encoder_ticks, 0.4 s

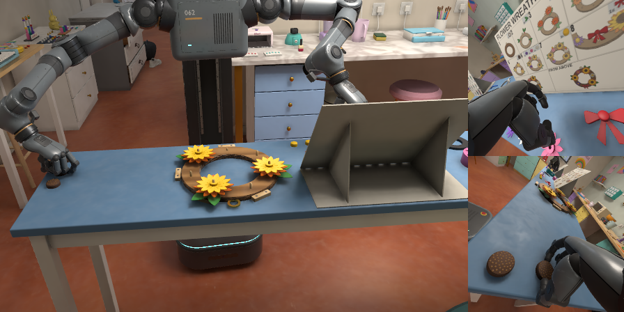R joints 17 70 -18 71 108 -75 -82, 503 -504 0, 1 -1 -100, 39 92 -1, 18, tips 16 22 107, 26 70 109, 6 44 70, -13 40 62. L joints 22 90 -46 125 36 -68 94, 524 378 87, 0 0 -100, -82 -58 0, 12, tips 17 -26 107, 26 -66 109, 6 -43 75, -13 -41 67. Torso joints 612. Base. Camera 1541 -133 603, -86 13 -49, 16 99 -2
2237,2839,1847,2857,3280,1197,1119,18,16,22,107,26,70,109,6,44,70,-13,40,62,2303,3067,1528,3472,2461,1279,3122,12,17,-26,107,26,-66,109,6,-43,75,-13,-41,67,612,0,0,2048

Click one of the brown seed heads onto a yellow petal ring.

2236,2863,1839,2879,3301,1203,1131,3,17,29,105,25,61,106,6,44,65,-13,41,58,2303,3070,1530,3473,2464,1279,3121,12,17,-26,107,26,-66,109,6,-44,74,-13,-41,67,610,0,0,2048
